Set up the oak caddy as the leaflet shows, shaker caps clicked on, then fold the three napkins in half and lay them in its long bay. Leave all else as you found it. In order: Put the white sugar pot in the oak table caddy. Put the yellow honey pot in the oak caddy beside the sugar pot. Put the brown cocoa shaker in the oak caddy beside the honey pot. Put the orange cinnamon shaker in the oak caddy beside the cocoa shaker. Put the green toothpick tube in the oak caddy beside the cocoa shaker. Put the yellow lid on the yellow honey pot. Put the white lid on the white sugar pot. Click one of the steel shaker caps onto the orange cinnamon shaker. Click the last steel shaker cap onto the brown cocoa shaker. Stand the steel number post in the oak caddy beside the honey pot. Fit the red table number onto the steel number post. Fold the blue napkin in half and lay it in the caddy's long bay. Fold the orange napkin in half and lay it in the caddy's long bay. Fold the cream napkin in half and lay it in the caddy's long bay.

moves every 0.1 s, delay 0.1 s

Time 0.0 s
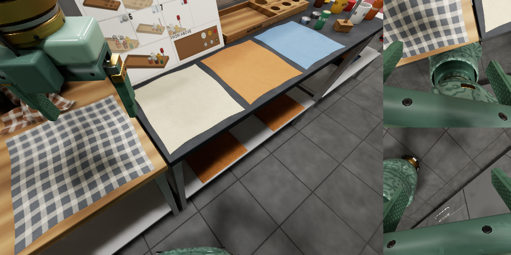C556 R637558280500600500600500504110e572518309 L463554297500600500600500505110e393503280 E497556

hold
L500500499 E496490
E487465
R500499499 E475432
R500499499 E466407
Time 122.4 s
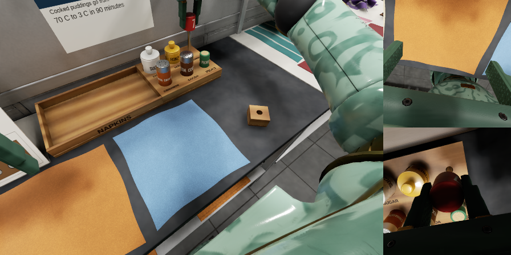C554 R501564400492599512582500557036e553533343 L437555268500600500583500556110e386503217 E466554

hold
hold
R500500499
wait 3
R509495487
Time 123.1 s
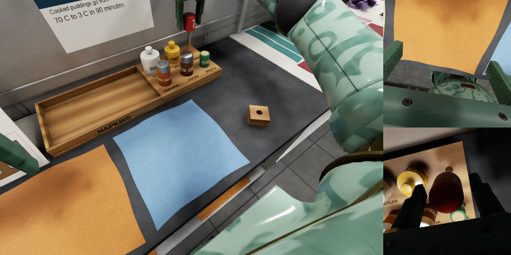C554 R501564399492599512582499557057e553533343 L437555268500600500583500556110e386503217 E466554

R518490474
R524488468
R522490469
R514494480
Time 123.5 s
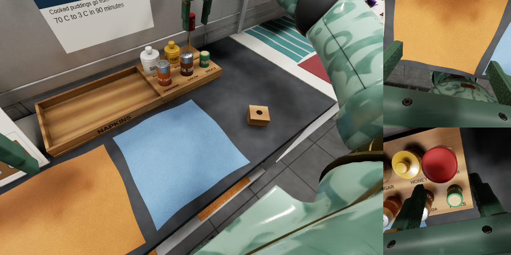C554 R507561391492599513582499557057e564533342 L437555268500600500583500556110e386503217 E466554

hold
R501499498
hold
hold
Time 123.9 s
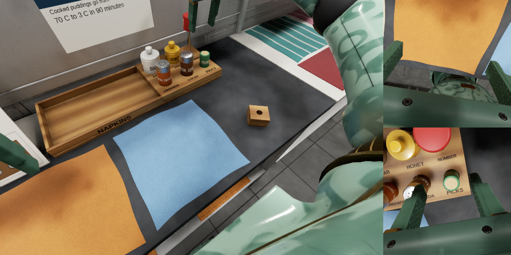C554 R510560386492599513582499557057e571532341 L437555268500600500583500556110e386503217 E466554

R501501493500496500500 L504501502500504500496
R500502486500491499497 L508503505500508500491
R501503480500488498500 L513504508500512500500
R501503475499485498500 L515505510500515500494
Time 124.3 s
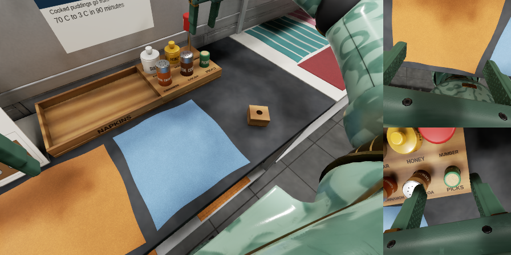C554 R511560383492599512579499562054e572533341 L439555269500600500586500551101e386503220 E466554

R501503473499484498500 L515506510500516500500
R501503473499484498500 L516506510500516500494
R501504474499484498500 L516505510501516500500
R501504474498484498497 L516505510501516500494
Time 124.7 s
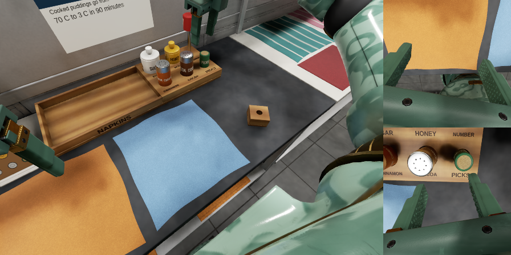C554 R511562372493599510563497578054e576534340 L445558274500600499595500530089e389505229 E466554

R500504473498484498500 L516506510500516500500
R501504473499484499500 L515506510500516500494
R501504473499484499500 L515506510500516500500
R501503474499484498500 L516505510500516500494e508512520
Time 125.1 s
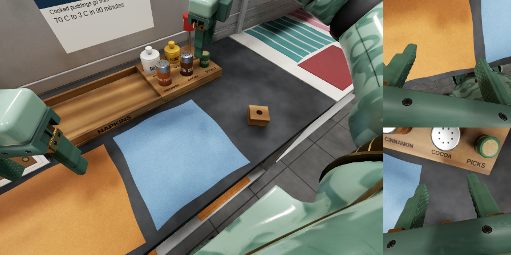C554 R511564361493600507542497591051e579535339 L452561278500600500600500507077e393508238 E466554

R501503473499484498500 L516506511500516500500
R501504474499484498497 L515506511501516499495
R501504473498484498500 L516505510501516499500
R501503473498484498500 L516505509500516500494
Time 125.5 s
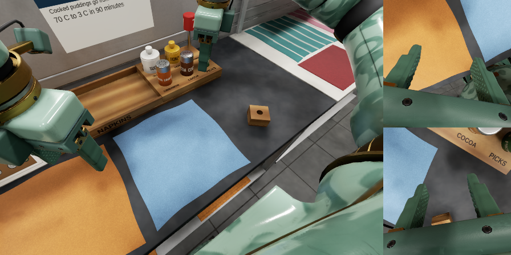C554 R511566350495600504519497598049e581535338 L459563283500600500598500482066e397513246 E466554

R501503474499484498500 L515506510500516500500
R501504474499484498500 L515506510501516500494
R501504473499484498500 L516506510501516500500
R501504474499484498497e496506502 L516506510500516500495
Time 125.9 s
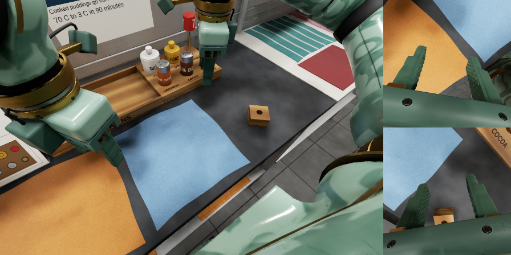C554 R511567338497600502495498600048e581535338 L465566287500600500591500459054e402517253 E466554

R501507475499484499500 L515509510500516500500
R500511476499484499500 L514513509500516500500e511521514
R500518479499484499500 L512520508501516500500e510527513
R501524480499484500500 L511526507501516500496e509531511
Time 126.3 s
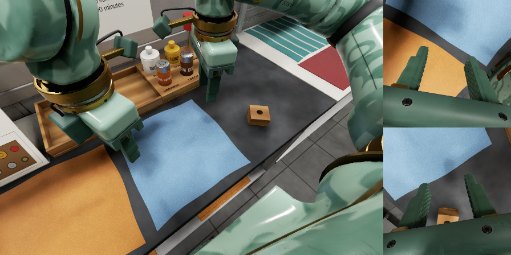C554 R511572327500600501469499595045e578540339 L472571292500600500577500436049e409527261 E466554

R501528482500484500500 L510530507500516500500e509533509
R501528483500485500500 L510530507500515500500e509533507
R500521486500488500500 L508523504501512500500
R500514490500492501500 L506515503501508500500
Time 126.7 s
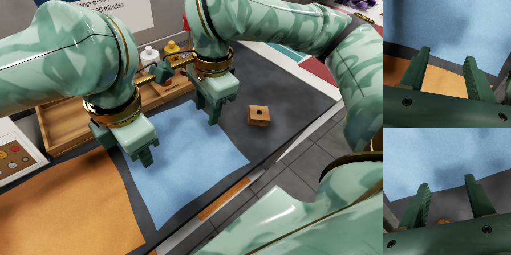C554 R511582320500600500450500587045e578547339 L476582295500600499562500422045e412537264 E466554

R500507495500496501500 L503507501
L501502500500501500500
hold
hold
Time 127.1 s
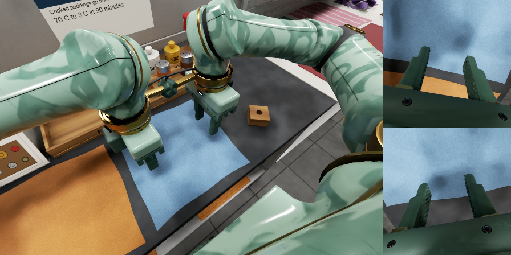C554 R511586318500600500443500582045e578551338 L478586296500600500556500417045e413541265 E466554

hold
hold
L500499499
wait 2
L500499500 E502500
E519500
E546500
